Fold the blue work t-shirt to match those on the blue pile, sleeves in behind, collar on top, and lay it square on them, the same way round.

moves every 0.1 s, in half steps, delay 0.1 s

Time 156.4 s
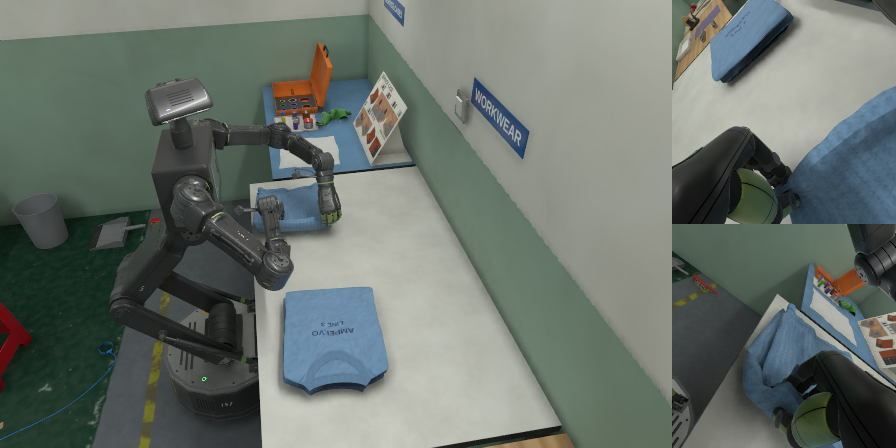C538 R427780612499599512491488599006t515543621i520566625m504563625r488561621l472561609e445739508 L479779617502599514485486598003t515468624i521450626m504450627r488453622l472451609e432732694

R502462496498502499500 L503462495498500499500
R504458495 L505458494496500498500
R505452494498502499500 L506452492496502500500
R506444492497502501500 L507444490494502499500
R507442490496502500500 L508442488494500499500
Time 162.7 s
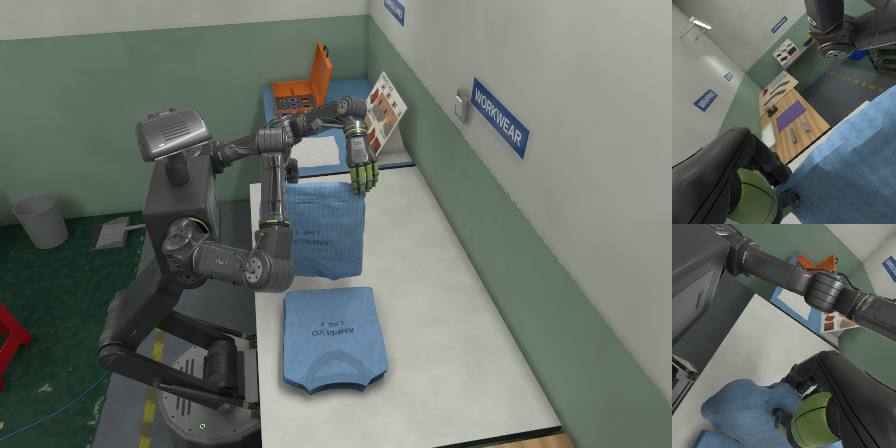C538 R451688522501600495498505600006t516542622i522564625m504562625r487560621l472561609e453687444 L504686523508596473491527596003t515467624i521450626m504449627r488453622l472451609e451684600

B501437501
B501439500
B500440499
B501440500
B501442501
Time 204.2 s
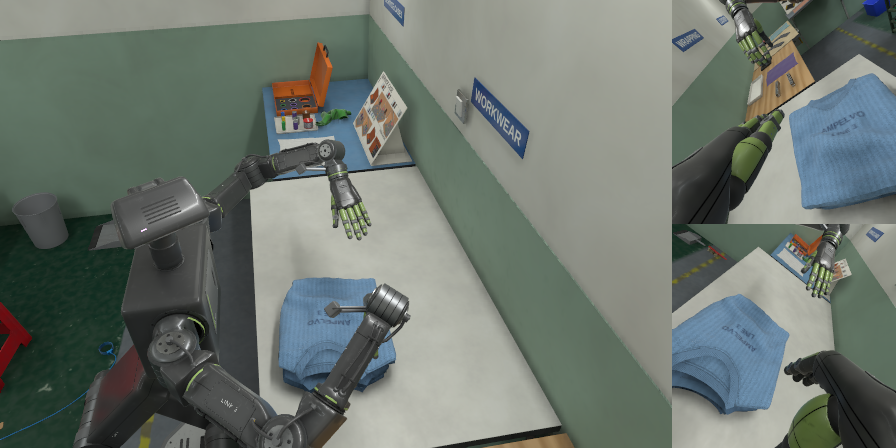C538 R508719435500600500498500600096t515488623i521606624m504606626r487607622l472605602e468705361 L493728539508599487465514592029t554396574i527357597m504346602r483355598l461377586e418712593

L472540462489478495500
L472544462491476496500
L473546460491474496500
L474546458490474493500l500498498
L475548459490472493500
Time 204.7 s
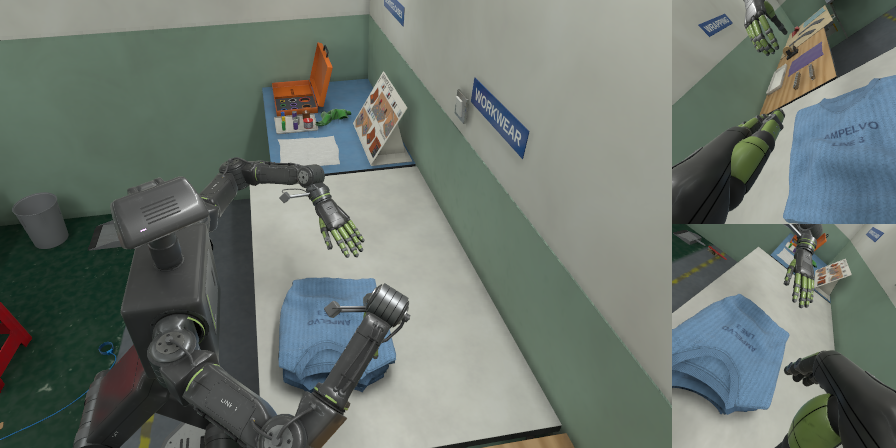C538 R508719435500600500498500600096t515488623i521606624m504606626r487607622l472605602e468705361 L487741529516597482445524580030t555396574i527357597m504346602r483355598l460378587e405715597

L477548460490472493500
L480548459490472493500l500498498
L483548461489472495500
L485546462490476493500e496512498
L487548463493478492500e506516496
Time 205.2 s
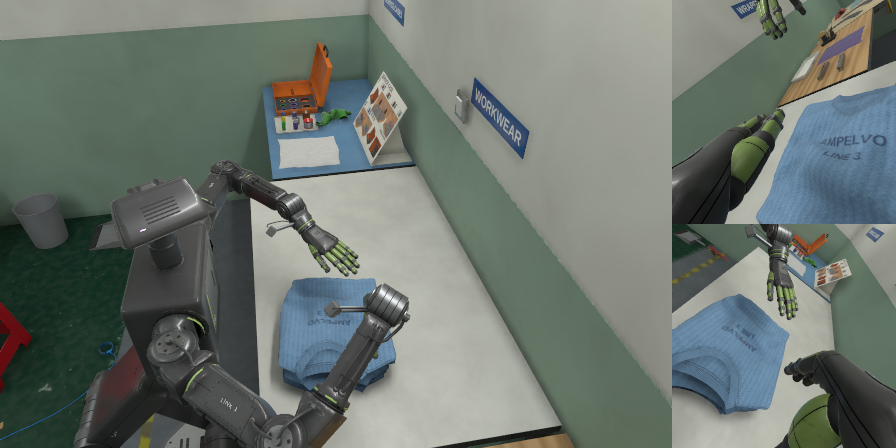C538 R508719435500600500498500600096t515488623i521606624m504606626r487607622l472605602e468705361 L483753519525594479429533562030t555396574i527357597m504346602r483355598l460376585e399717597

L489544463495478493500
L491544464496478494500
L493540468497480492500
L493536472497482492500
L494534475497482492500
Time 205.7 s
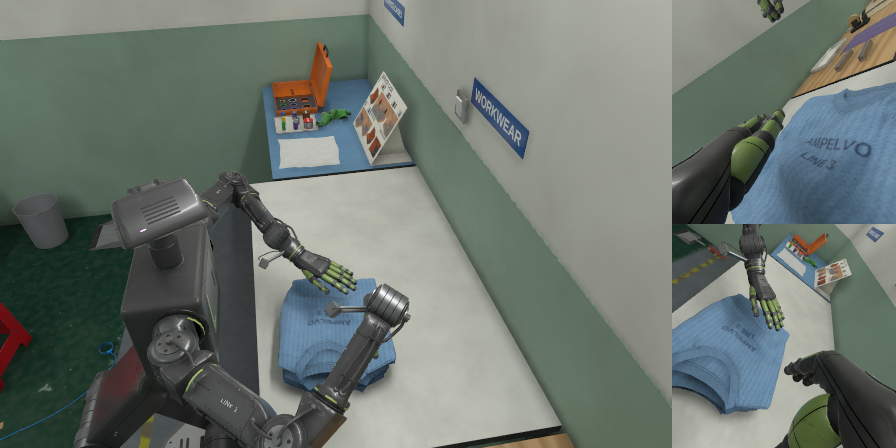C538 R508719435500600500498500600096t515488623i521606624m504606626r487607622l472605602e468705361 L481767509536591481420541545030t555396574i527357597m504346602r483355598l460376585e403729595

L496532476498482495500
L499528479498484495500
L500524482498486495500
L499522484498488495500
L498520486499490497500
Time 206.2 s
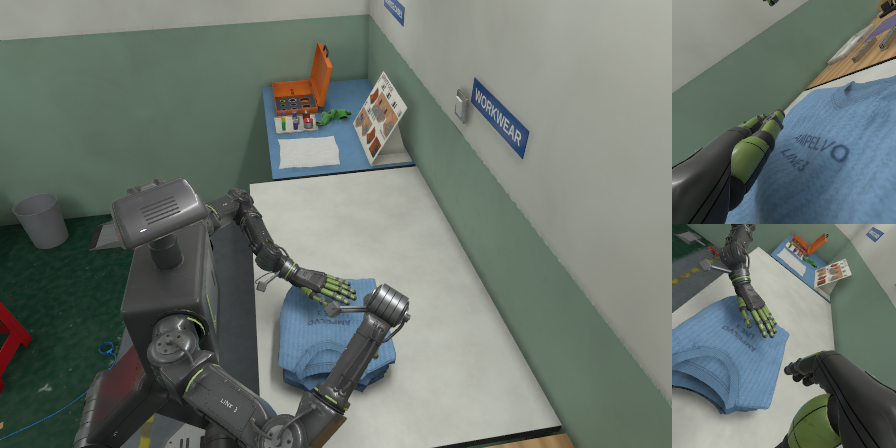C538 R508719434500600500498500600096t515488623i521606624m504606626r487607622l472605602e468705361 L481775504542589484417545533030t555396574i527357597m504346602r483355598l460376585e406741590

L498516490499492497500
L497512492499494497500
L498506495
L499502497
hold
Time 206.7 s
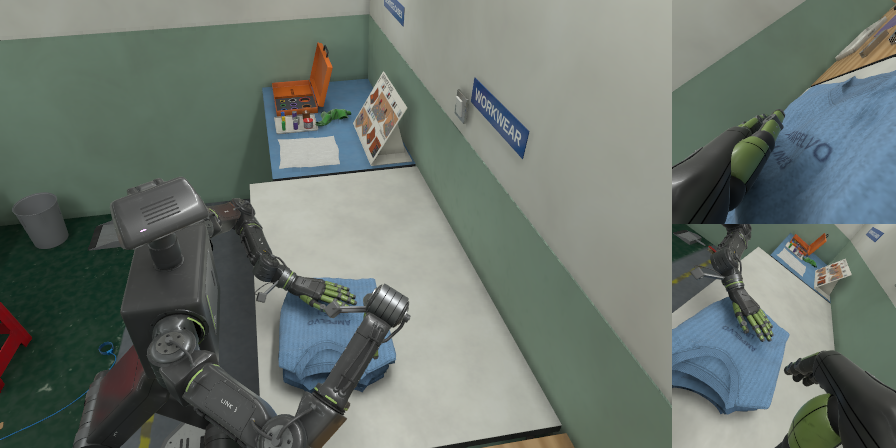C538 R508719434500600500498500600096t515488623i521606624m504606626r487607622l472605602e468705361 L481778502545588485416547527030t555396574i527357597m504346602r483355598l460376585e407748586

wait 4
L499498502
hold
hold
L497498501
hold
L497500501
L498502499
L498504499
L498508499
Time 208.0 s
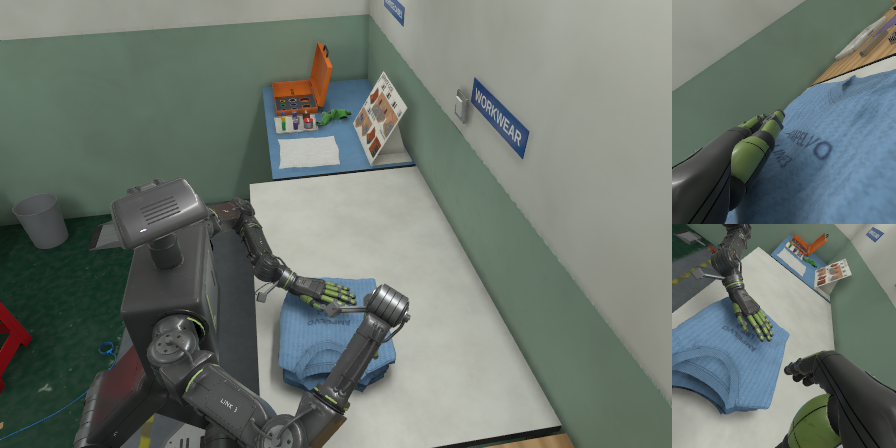C538 R508719434500600500498500600096t515488623i521606624m504606626r487607622l472605602e468705361 L481779502545588485416547528030t555396574i527357597m504346602r483355598l460376585e406748586

L497512501
L497514501
L497514501
L498516499
L498516499
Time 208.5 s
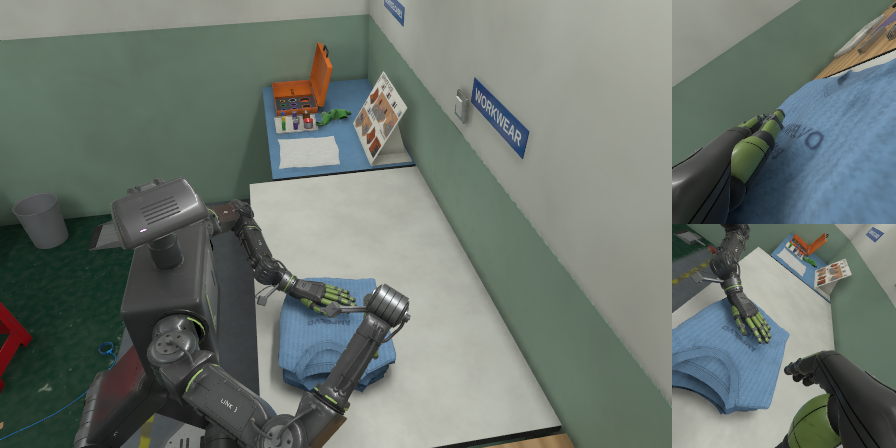C538 R508719434500600500498500600096t515488623i521606624m504606626r487607622l472605602e468705361 L481782502545588485416547528030t555396574i527357597m504346602r483355598l460376585e405749586

L498518499
L498516499
L498516499
L497514501
L499510502e503500499
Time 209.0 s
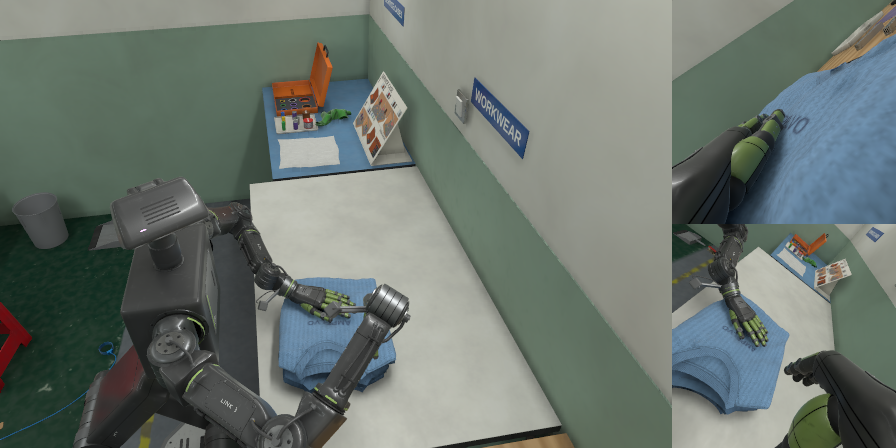C538 R508719434500600500498500600096t515488623i521606624m504606626r487607622l472605602e468705361 L481787502545588485416547528030t555396574i527357597m504346602r483355598l460376585e404751585

L499508502e503498499
L498506499
L498504499
hold
hold
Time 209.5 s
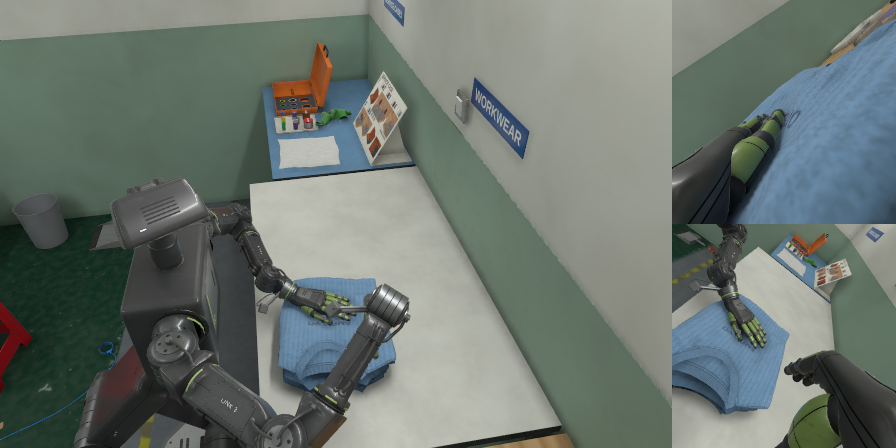C538 R508719434500600500498500600096t515488623i521606624m504606626r487607622l472605602e468705361 L481790502545588485416547528030t555396574i527356597m504346602r483355598l460376585e404752585

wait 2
L497496501
L497492501
L500488500
L500486500
L498482499
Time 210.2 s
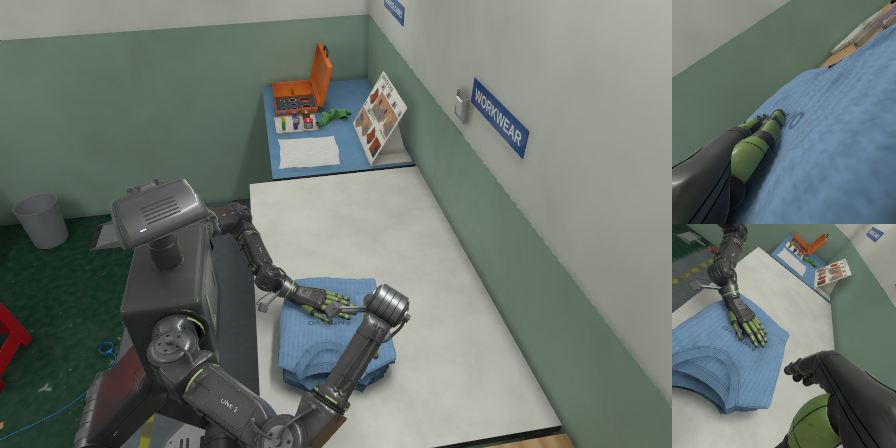C538 R508719434500600500498500600096t515488623i521606624m504606626r487607622l472605602e468705361 L481788502545588485416547528030t555396574i527356597m504346602r483355598l460376585e404751585

L497478501
L497474501
L499470502
L499466502
L499464502502504501500
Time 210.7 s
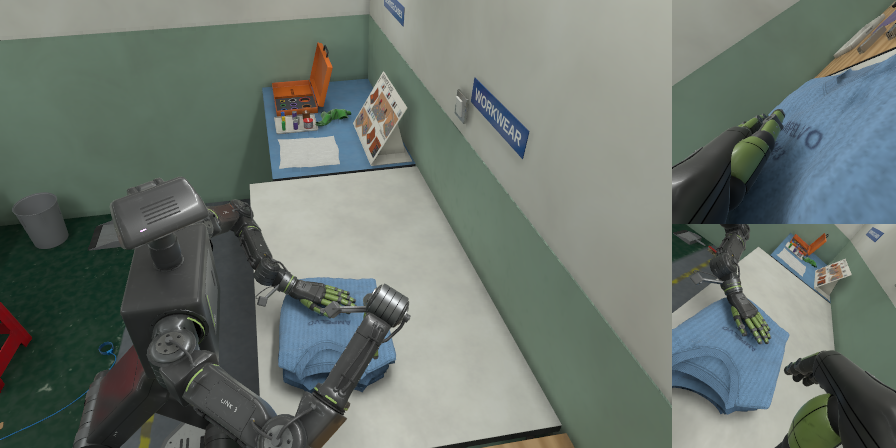C538 R508719434500600500498500600096t515488623i521606624m504606626r487607622l472605602e468705361 L481781502545588485416547528030t555396574i527356597m504346602r483355598l460376585e405748586

L501456507503510504500
L503448512504516506500
L506442521503518508500
L507436528503520508500
L509434536505520507500
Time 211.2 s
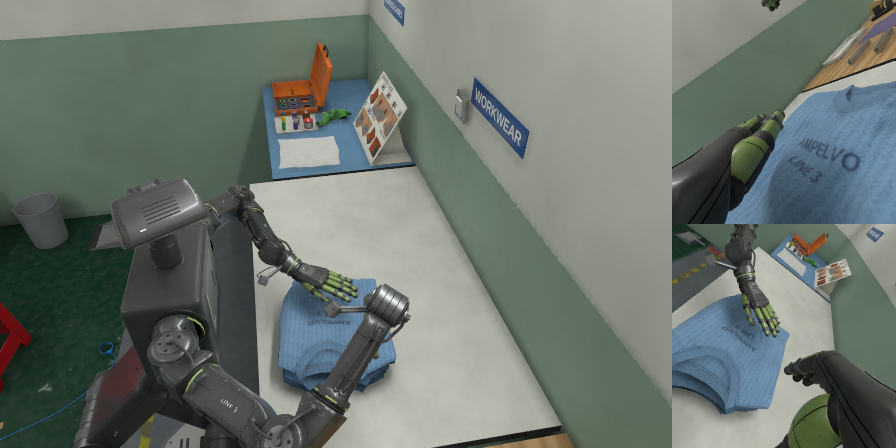C538 R508719434500600500498500600096t515488623i521606624m504606626r487607622l472605602e468705361 L482767506537591482419541541030t555396574i527356597m504346602r483355598l460376585e407733593

L511430541505520507500
L512430544503518508500
L514430545502520510500
L514432545505522509500
L514438545505522507500
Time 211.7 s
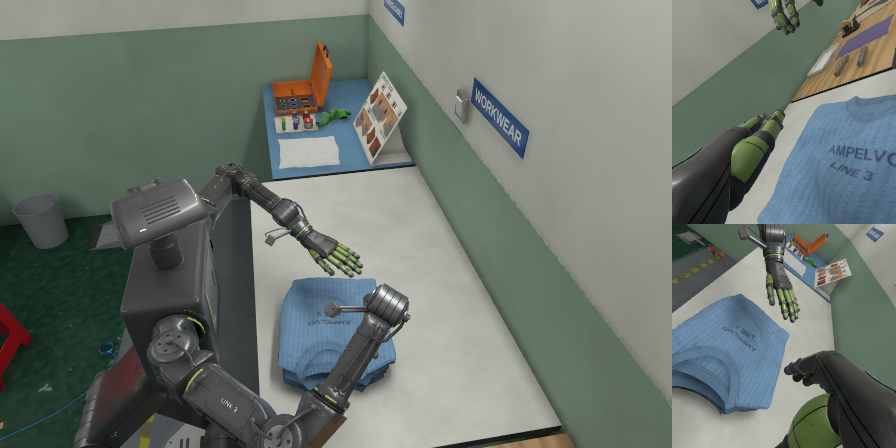C538 R508719435500600500498500600096t515488623i521606624m504606626r487607622l472605602e468705361 L485750517528594480425534556030t555396574i527356597m504346602r483355598l460376585e403718597

L515442543507526508500
L515446543509528509500
L515448543509528509500
L515450543510528507500
L517452544508526506500
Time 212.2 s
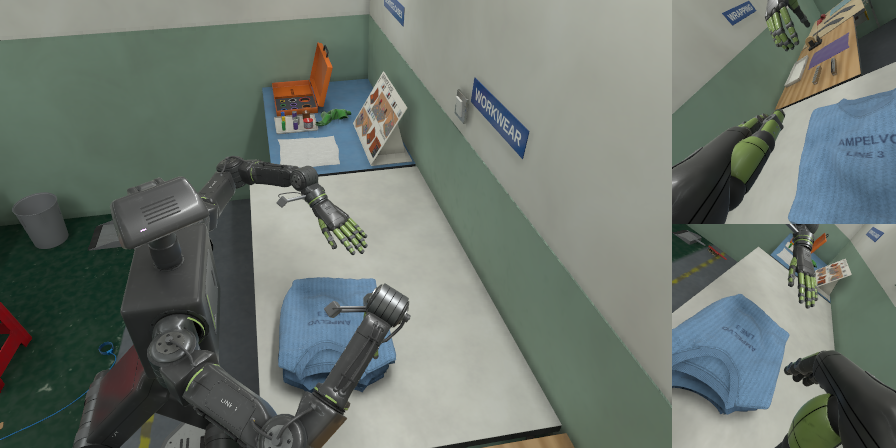C538 R508719435500600500498500600096t515488623i521606624m504606626r487607622l472605602e468705361 L490733531516597483441523577030t555396574i527356597m504346602r483355598l460376585e407713596

L517456544508524506500e537484492
L515462543508522506500
L514464540508520506500
L514468536506520505500
L513470533507518503500
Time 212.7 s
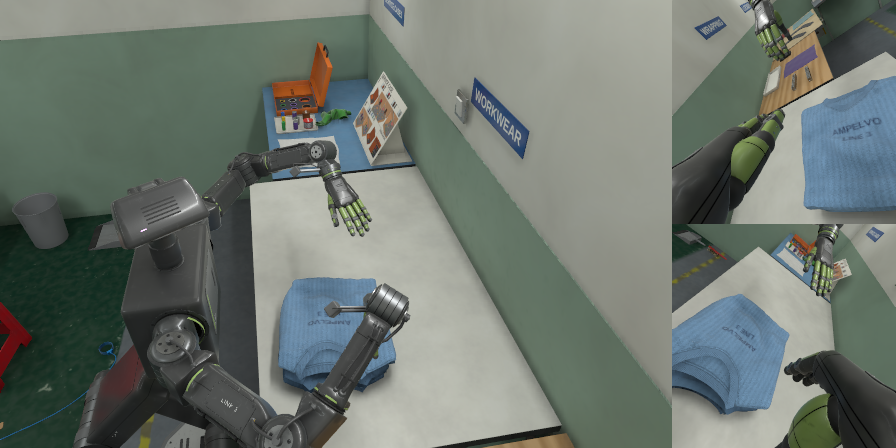C538 R508719435500600500498500600096t515488623i521606624m504606626r487607622l472605602e468705361 L494723542507599486458515589030t555396574i527356597m504346602r483355598l460376585e418709593

L510476529507514503500
L508480524505510503500
L506484519504508502500
L505486513504506502500
L503492508502504501500
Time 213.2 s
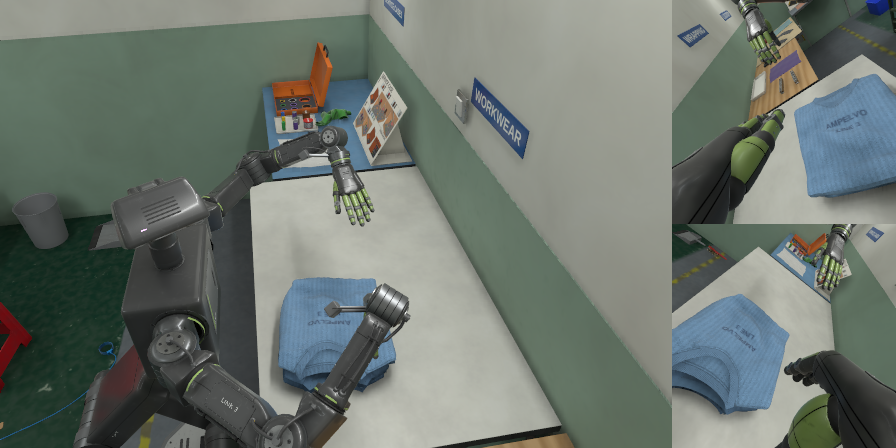C538 R508719435500600500498500600096t515488623i521606624m504606626r487607622l472605602e468705361 L496718548504599490467511594030t555396574i527356597m504346602r483355598l460376585e423707591

L499496502
hold
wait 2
Lt511508505i499505506m500503503
Lt523533521i497516516m500513512r501506506l500501500
Lt514562539i495525521m500528519r503516514l503506507
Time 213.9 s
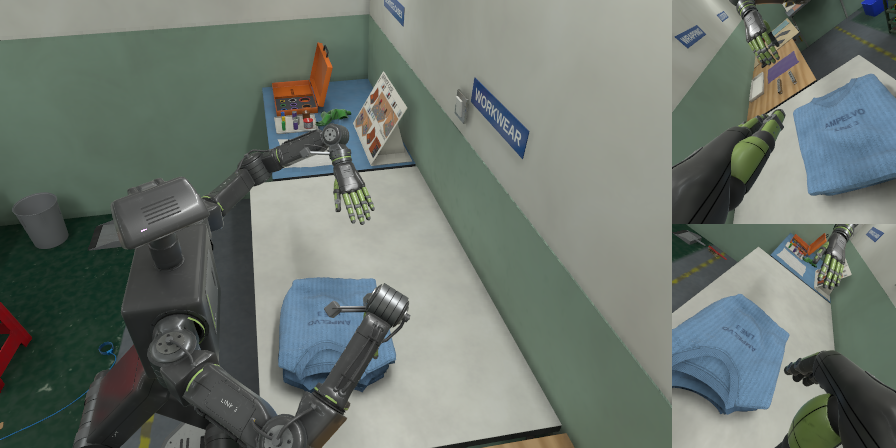C538 R508719435500600500498500600096t515488623i521606624m504606626r487607622l472605602e468705361 L496718549504599490468510594032t562401577i527359600m504348604r483355598l460377585e425707590

Lt479585545i495531520m499531517r504522517l507511511
Lt441585529m499532511r503525515l509511511
Lt449552512i499512505m500520505r502516508l508511509
Lt471529498m500511502r501515506
L498498499t492511497
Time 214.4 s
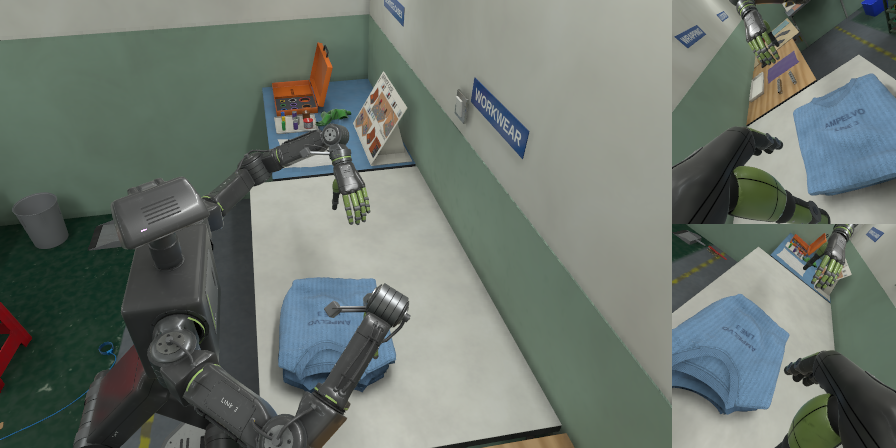C538 R508719435500600500498500600096t515488623i521606624m504606626r487607622l472605602e468705361 L496718549504599490468510594096t524504625i521395624m504391625r487386619l471393600e425707590

Lt493506498l501502502
hold
hold
Lt499500500
hold
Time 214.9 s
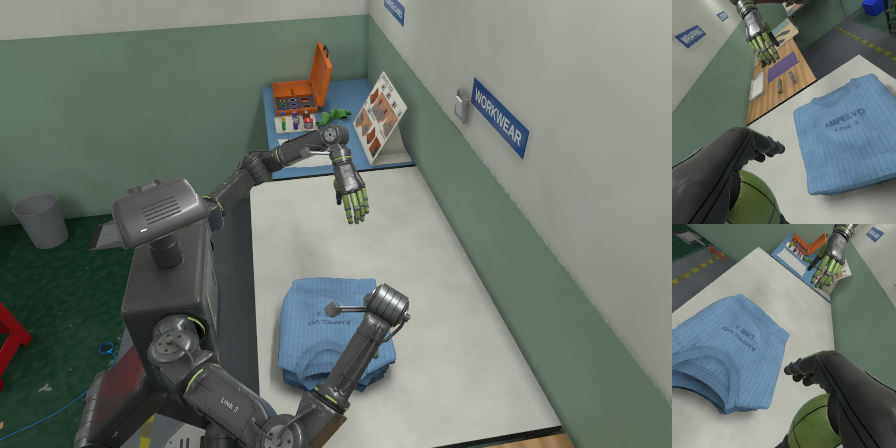C538 R508719435500600500498500600096t515488623i521606624m504606626r487607622l472605602e468705361 L496718549503599490468510594096t515513623i521398625m504393625r487393622l472396602e425707590

hold
hold
hold
hold
hold
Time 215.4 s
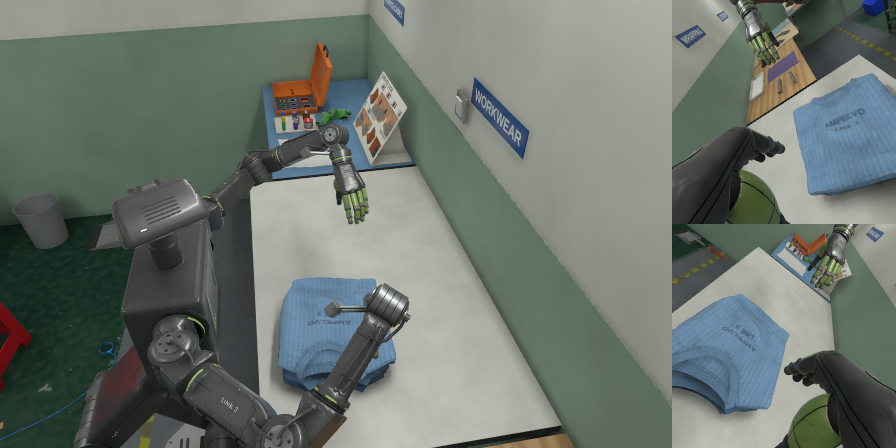C538 R508719435500600500498500600096t515488623i521606624m504606626r487607622l472605602e468705361 L496718549503599490468510594096t515512623i521398625m504393625r487393622l472396602e425707590

hold
hold
hold
hold
hold
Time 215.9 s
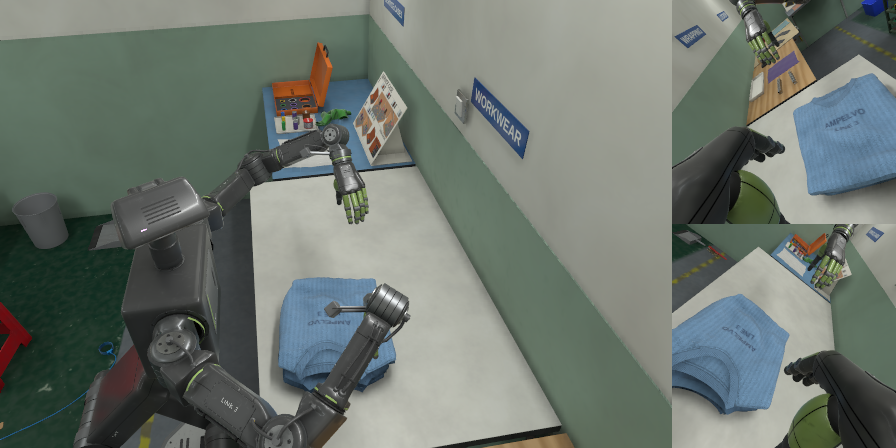C538 R508719435500600500498500600096t515488623i521606624m504606626r487607622l472605602e468705361 L496718549503599490468510594096t515512623i521398625m504393625r487393622l472396602e425707590

done
